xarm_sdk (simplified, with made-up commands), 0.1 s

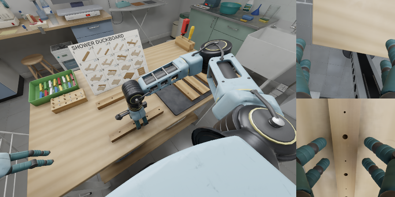R 353 -128 42, 0 0 -100, 100 -1 0, 54, tips 19 -35 131, 19 35 131, -19 35 131, -19 -35 131. L 330 272 153, 0 0 -100, 20 -98 0, 112, tips 19 66 131, 19 -66 131, -19 -66 131, -19 66 131. Base. Head -32 53. Camera 116 -39 551, 51 -33 -80, -54 -84 0
right.set_servo_cartesian([352.6, -128.1, 42.0, 179.9, 0.3, 89.7])
right.set_gripper_position(407)
right.move_thumb(18.7, -35.1, 130.8)
right.move_index(18.6, 34.6, 131.4)
right.move_middle(-18.6, 34.7, 131.0)
right.move_ring(-18.6, -34.7, 131.2)
left.set_servo_cartesian([329.8, 271.6, 153.1, -180.0, -0.1, 11.6])
left.set_gripper_position(850)
left.move_thumb(18.6, 66.1, 131.0)
left.move_index(18.6, -66.1, 131.0)
left.move_middle(-18.6, -66.1, 131.0)
left.move_ring(-18.6, 66.1, 131.0)
base.move(0.0, 0.0, 0.0)
head.move(-32.4, 52.6)

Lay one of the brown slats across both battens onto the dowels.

right.set_servo_cartesian([360.4, -157.6, 68.7, 180.0, 0.3, 82.2])
right.set_gripper_position(592)
right.move_thumb(18.7, -46.7, 130.8)
right.move_index(18.6, 47.5, 131.3)
right.move_middle(-18.6, 46.6, 131.0)
right.move_ring(-18.6, -46.5, 131.2)
left.set_servo_cartesian([329.5, 271.9, 153.2, -180.0, -0.2, 11.6])
base.move(0.2, -0.1, 0.0)
